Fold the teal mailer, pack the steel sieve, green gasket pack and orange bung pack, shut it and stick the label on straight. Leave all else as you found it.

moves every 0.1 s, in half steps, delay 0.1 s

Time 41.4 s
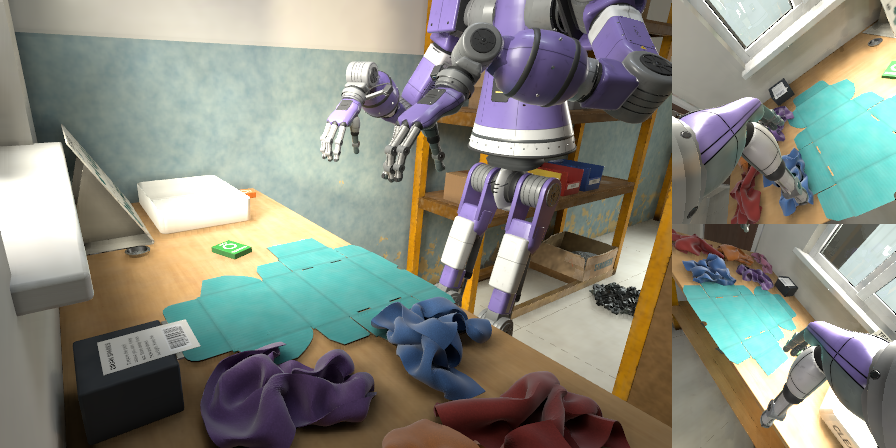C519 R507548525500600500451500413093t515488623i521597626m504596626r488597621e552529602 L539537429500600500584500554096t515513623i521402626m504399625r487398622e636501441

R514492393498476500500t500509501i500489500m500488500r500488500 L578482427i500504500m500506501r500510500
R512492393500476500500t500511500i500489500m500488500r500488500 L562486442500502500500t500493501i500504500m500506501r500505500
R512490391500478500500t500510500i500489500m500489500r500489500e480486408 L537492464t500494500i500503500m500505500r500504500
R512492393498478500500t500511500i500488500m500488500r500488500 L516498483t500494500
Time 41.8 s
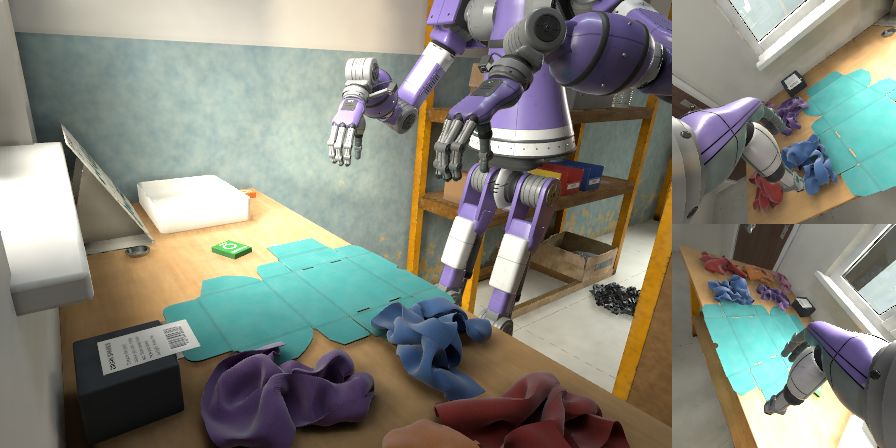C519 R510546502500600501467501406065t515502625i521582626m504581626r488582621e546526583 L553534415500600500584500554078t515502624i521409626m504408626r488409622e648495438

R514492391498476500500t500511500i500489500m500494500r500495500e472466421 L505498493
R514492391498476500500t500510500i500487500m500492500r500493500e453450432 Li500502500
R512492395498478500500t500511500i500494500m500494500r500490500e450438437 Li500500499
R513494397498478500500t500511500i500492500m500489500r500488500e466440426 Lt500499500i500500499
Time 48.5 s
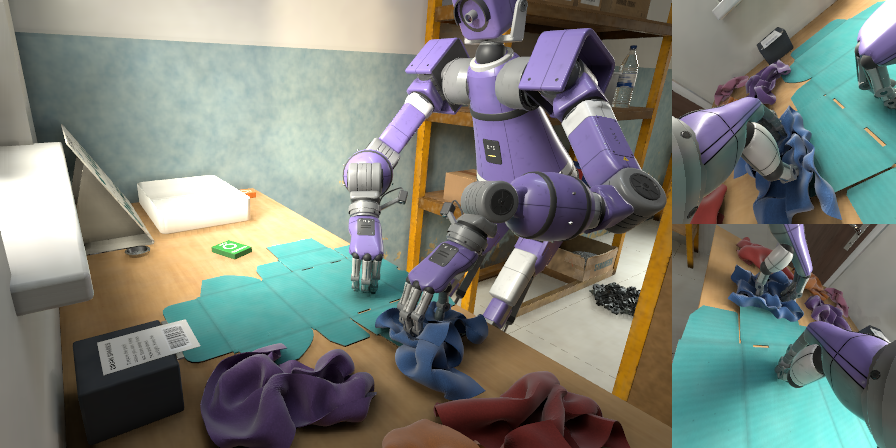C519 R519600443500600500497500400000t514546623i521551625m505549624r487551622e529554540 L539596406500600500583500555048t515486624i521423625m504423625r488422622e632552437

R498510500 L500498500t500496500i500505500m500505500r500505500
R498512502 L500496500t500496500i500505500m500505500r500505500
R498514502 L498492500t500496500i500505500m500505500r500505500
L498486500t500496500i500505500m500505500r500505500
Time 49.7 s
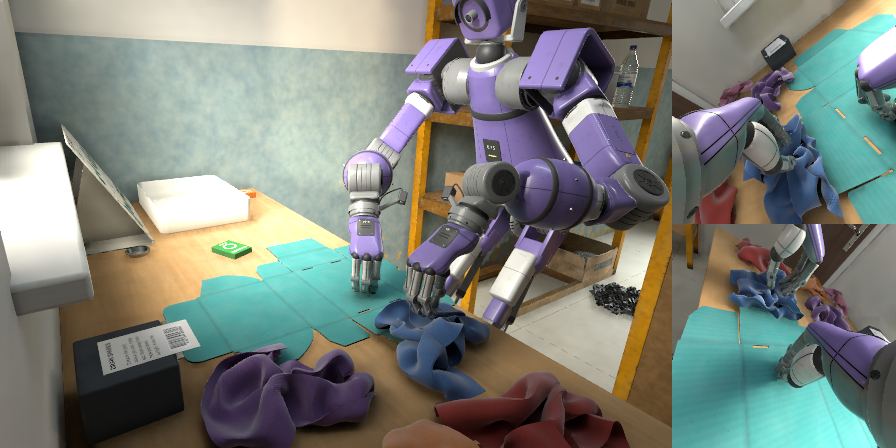C519 R519600442500600499497499400000t514546623i521550625m504549624r487551622e530554540 L539589407500600500583500555015t515472624i521441625m504441625r488442622e632550436

Lt500495500i500505500m500505500r500506500
Lt500495500i500506500m500505500r500506499
Lt500495500i500506500m500505500r500506499
Lt500495500i500506499m500506500
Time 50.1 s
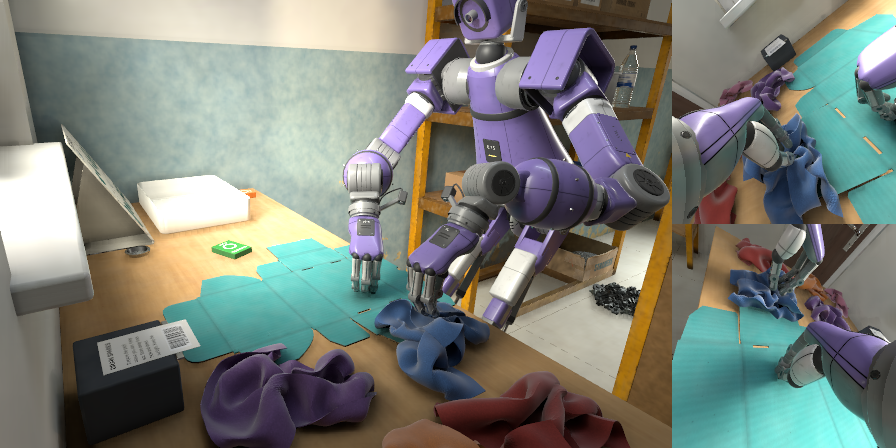C519 R519600442500600499497499400000t514546623i521550625m504549624r487551622e530554540 L539589407500600500583500555003t515466624i521447626m504447626r488450622e632550436

Lt500495500i500505499m500506500r500502500
Lt500495500
Lt500494499i500502499
Lt501493498m500498499r500496500
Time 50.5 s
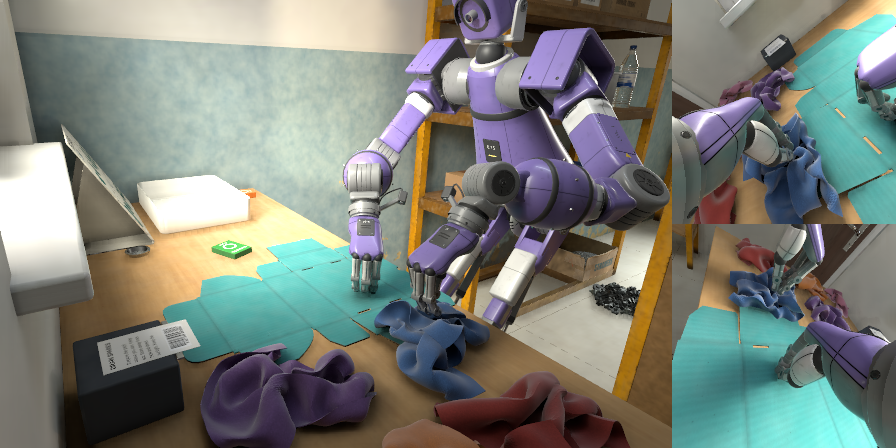C519 R519600442500600499497499400000t514546623i521550625m504549624r487551622e530554540 L539589407500600500583500555000t515462625i521451625m504453626r488453621e632550436

Lt501489496i499504498m500499498
Lt502480492i499510496m500503497
Lt504470485i498518491m501507495
hold
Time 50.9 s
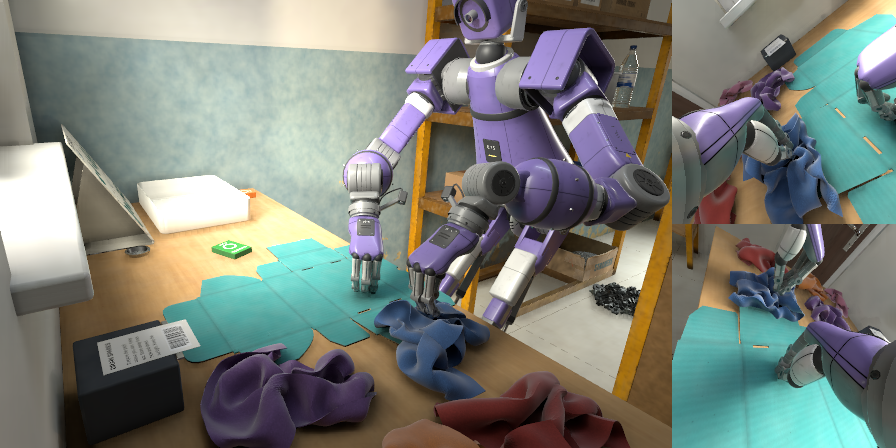C519 R519600442500600499497499400000t514546623i521550625m504549624r487551622e530554540 L539589407500600500583500555000t515457623i521449626m504452625r488449621e632550436

Lt504474486
hold
hold
L499498496t504477488i497517492
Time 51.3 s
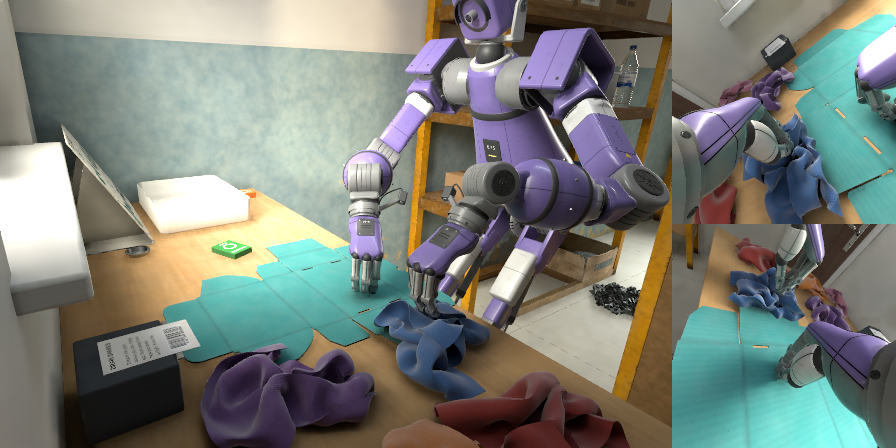C519 R519600442500600499497499400000t514546623i521550625m504549624r487551622e530554540 L539589407500600500583500555000t514454622i522449625m505451624r488449621e632550436

L499496494500502500500t503484493i498512495m500503498r500499500
L499496492t501502499i499499498m499493500r500493500
L499498492t500506502i499496500m499494501r500496500
L499498492t500512502i500493500m499492501r500492500
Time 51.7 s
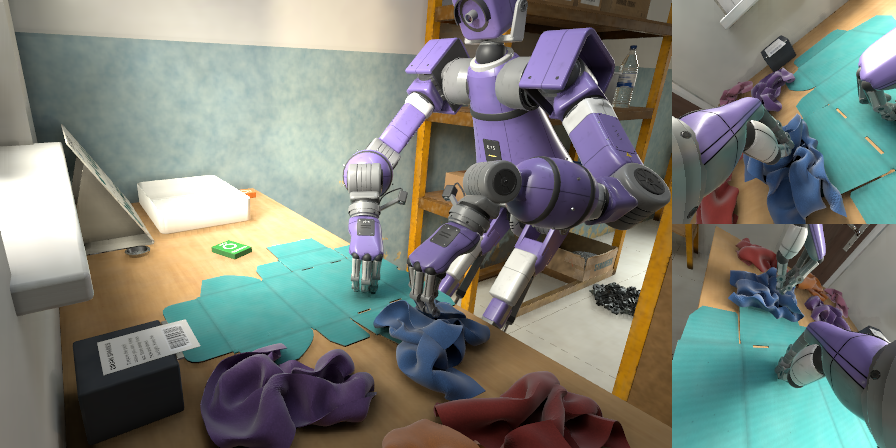C519 R519600442500600499497499400000t514546623i521550625m504549624r487551622e530554540 L539588406500600500584500554000t515456622i522448625m504448624r488445621e631549435

L499500494t501507502i500496500m500496501r500498500
L499504494t500510500i499492500m500492500r500493500
L499506494t500502500i499498500m500498500r500499500
L499506496t500506500i499493500m500494500r500494500
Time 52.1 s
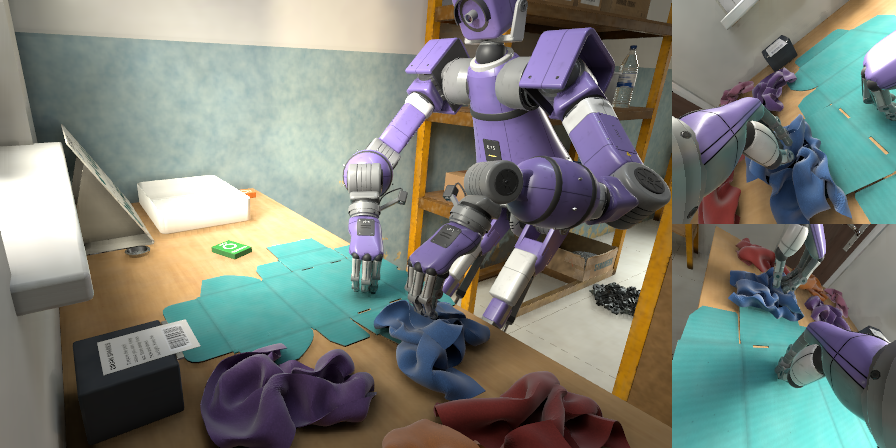C519 R519600442500600499497499400000t514546623i521550625m504549624r487551622e530554540 L539588404500600500584500554011t515466624i521440625m504440625r488439621e631549435

L500508498t500510500i500490500m500490500r500490500
L500518498t500515500i500485500m500487500
L498528498t500518500i500483500m500483500r500488500
L500538498t500517500i500483500m500484500r500484500
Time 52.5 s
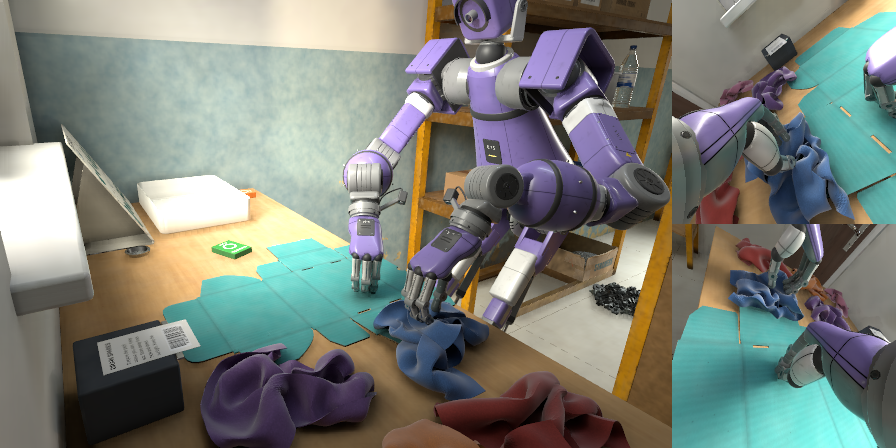C519 R519600442500600499497499400000t514546623i521550625m504549624r487551622e530554540 L539591404500600500584500554035t515478624i521428625m504428625r488430621e631550436

L500540500t500512500m500487500
L500526500r500489500
Lt500503500r500494500
Li500499500
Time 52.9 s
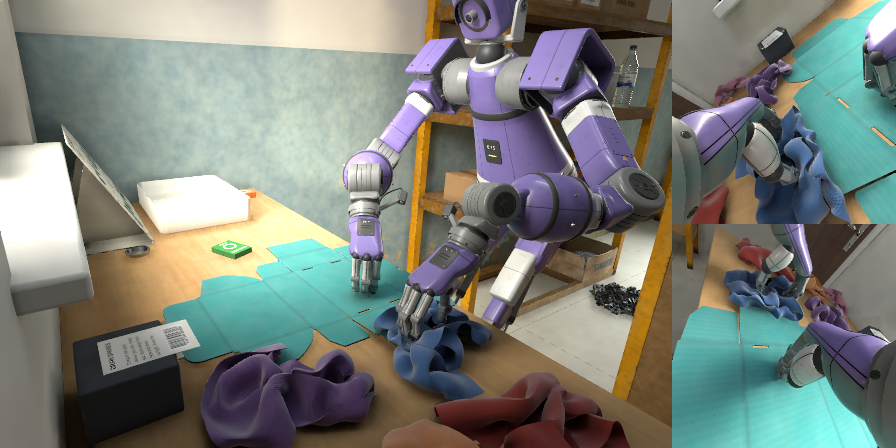C519 R519600442500600499497499400000t514546623i521550625m504549624r487551622e530554540 L539596404500600500584500554063t515492624i521414625m504415625r488414621e631552437

Lt500495500i500503500m500502501r500503500
Li500505500m500505501r500505500
Li500505500r500505500
Lt500496500i500505500m500505500r500505500
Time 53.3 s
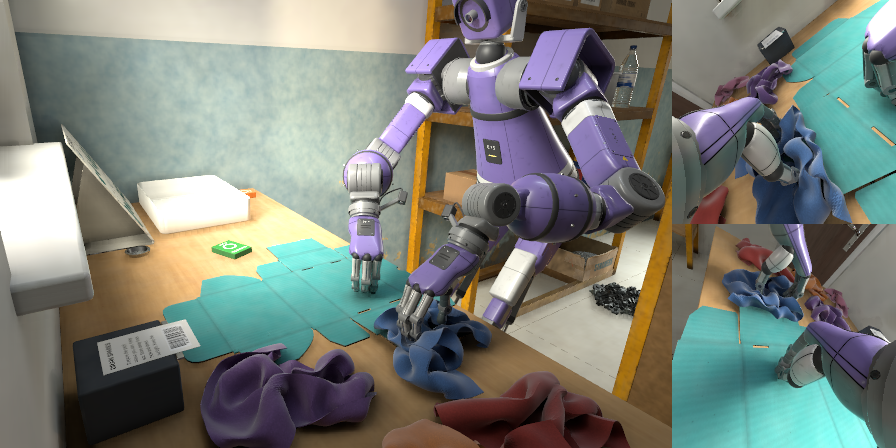C519 R519600442500600499497499400000t514546623i521550625m504549624r487551622e530554540 L539596404500600500584500554057t515489624i521417625m504417625r488416621e631552437

Lt500496500i500505500m500505500r500505500
Lt500496500i500505500m500505500r500505500
Lt500496500i500505500m500505500r500505500
Lt500496500i500505500m500505500r500505500
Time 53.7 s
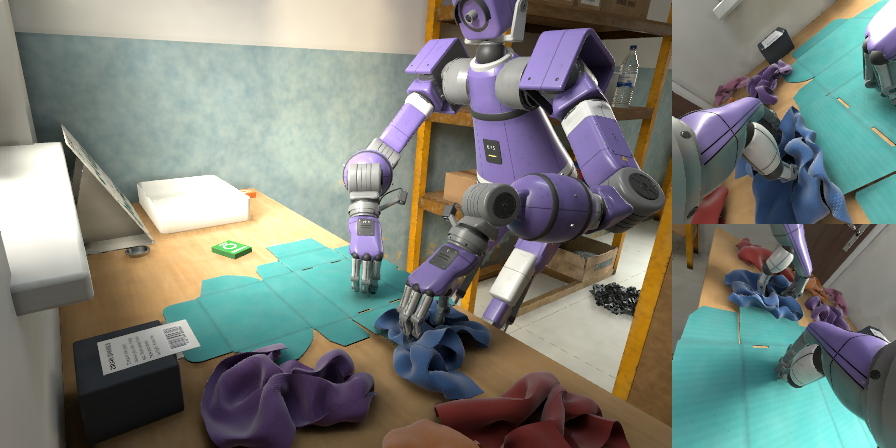C519 R519600442500600499497499400000t514546623i521550625m504549624r487551622e530554540 L539596404500600500584501554048t515485624i521423625m504421625r488422621e631552437

Lt500496500i500505500m500505500r500505500
Lt500496500i500505500m500505500r500505500
Lt500496500i500505500m500505500r500505500
Lt500496500i500505500m500505500r500505500
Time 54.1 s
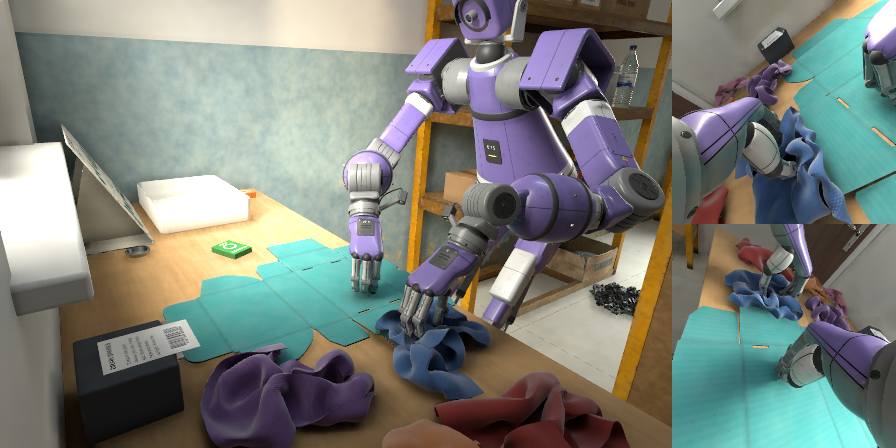C519 R519600442500600499497499400000t514546623i521550625m504549624r487551622e530554540 L539596404500600500584501554038t515481624i521428625m504426625r488428621e631552437

Lt500495500i500505500m500505500r500505500
Lt500495500i500506500m500505500r500505500
Lt500495500i500506500m500505500r500505500
Lt500495500i500506500m500505500r500505500
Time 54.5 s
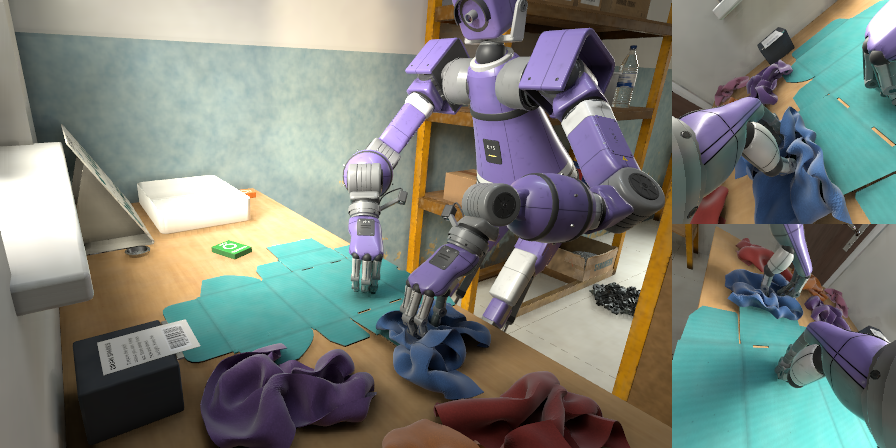C519 R519600442500600499497499400000t514546623i521550625m504549624r487551622e530554540 L538596404500600500584500554028t515475625i521434626m504432625r488435622e631552437

Lt500495500i500506500m500505500r500505500
Lt500495500i500507500m500505500r500505500
Lt500495500i500507499m500505500r500505500
Lt500495500i500508499m500505500r500505500
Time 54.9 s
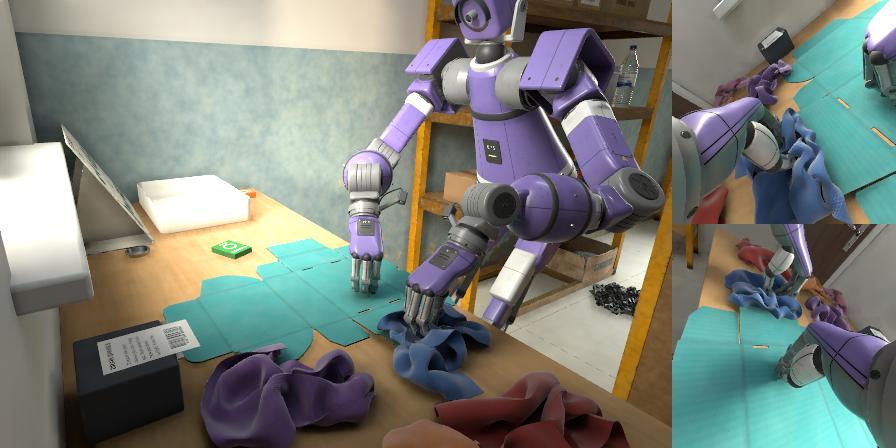C519 R519600442500600499497499400000t514546623i521550625m504549624r487551622e530554540 L538596404499600500584501554016t515470625i521440626m504437625r488441622e631552437

Lt500494500i500508499m500505500r500505500
Lt500494500m500505500r500505500
Lt500493499i500507499m500505500r500505500
Lt500492499i500507499m500505500r500505500
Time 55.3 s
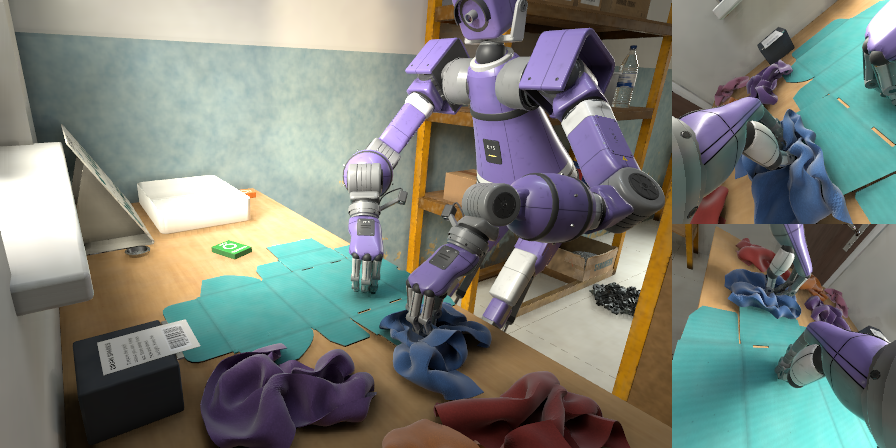C519 R519600442500600499497499400000t514546623i521550625m504549624r487551622e530554540 L538596404500600500584500554007t515466625i521445626m504443625r488447622e631552437

Lt500491499i500503499m500506500r500505500
Lt500496499m500506500
Lm500506499
Lt500492498i499505499m500502499
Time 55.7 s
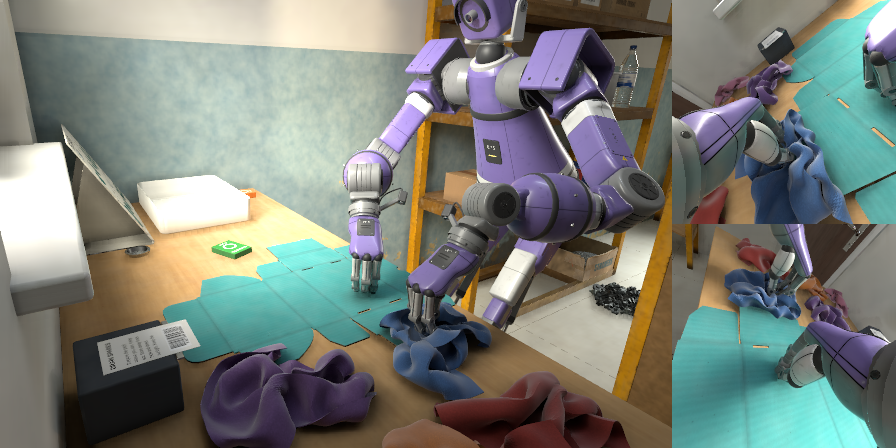C519 R519600442500600499497499400000t514546623i521550625m504549624r487551622e530554540 L538596404500600500584500554003t515465626i522446626m504448626r488452622e631552437

Lt502479493i499511496m501504497
Lt503468487i498517493m501507495
Lt504463482i498520490m501510494
Lt504464483
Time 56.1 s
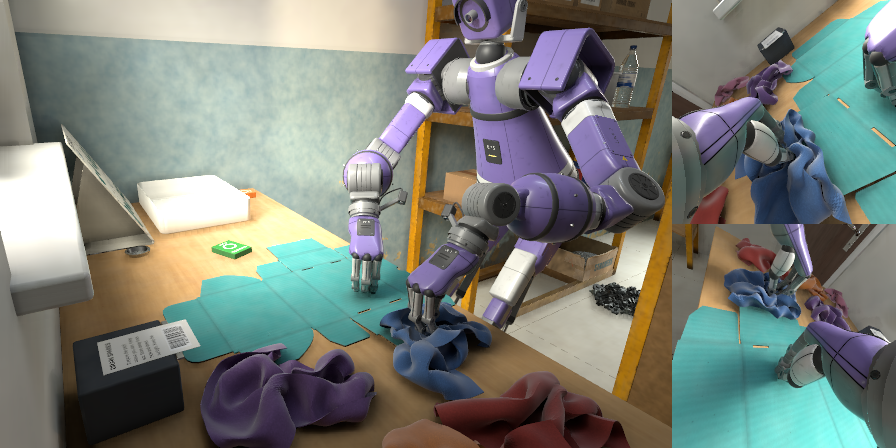C519 R519600442500600499497499400000t514546623i521550625m504549624r487551622e530554540 L538596404499600500584500554000t515462625i522448626m504448625r488453622e631552437

hold
L502506498
hold
L502504500
L502500500
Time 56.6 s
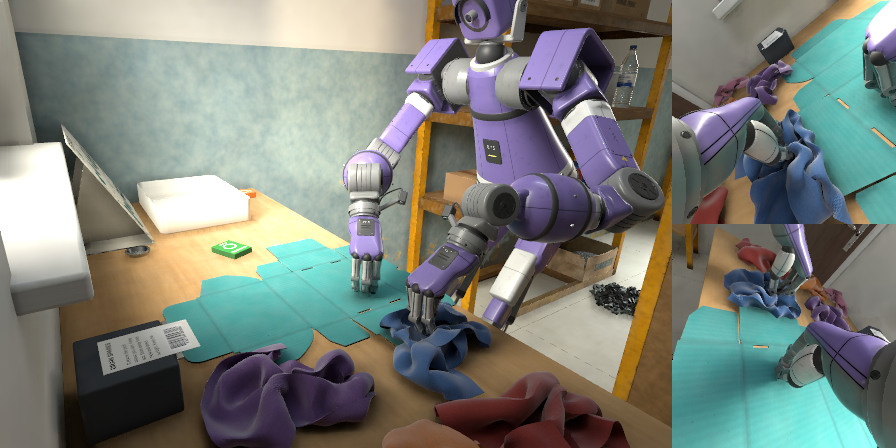C519 R519600442500600499497499400000t514546623i521550625m504549624r487551622e530554540 L538596404499600500584500554000t514461625i520446626m503448625r488453622e631552437

L502496500
L500486500
L500478500
L500472500
